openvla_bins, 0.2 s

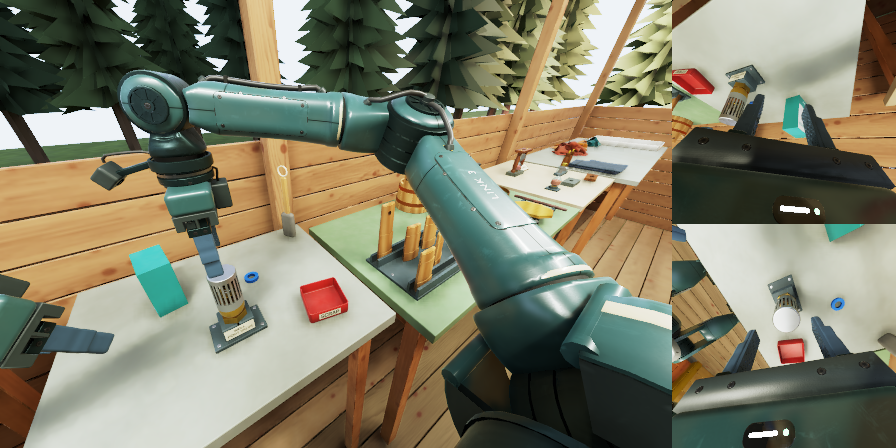R -194 46 363, 1 87 49, -46 -43 78, 73. L -298 133 258, 0 52 85, -100 0 0, 53. Base. Camera 1205, 0 -87 -50

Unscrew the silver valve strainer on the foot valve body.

128 134 132 128 133 131 169 128 128 128 128 128 128 124 128 128 128
